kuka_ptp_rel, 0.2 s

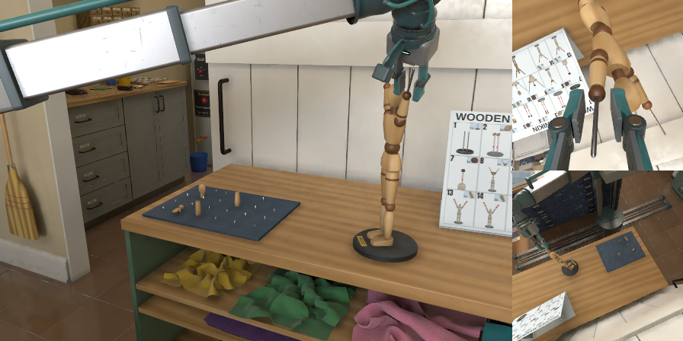R joints 59 102 223 223 36 -86 -42, 647 -739 364, 63 9 -77, 17 95 25, 25. Torso joints 703. Base. Camera -230 -880 474, 84 45 -30, 46 -89 -2

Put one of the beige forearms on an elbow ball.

PTP_REL {A1 0.75, A2 0.26, A3 -7.0, A4 -7.0, A5 0.20, A6 -0.63, A7 -0.44}
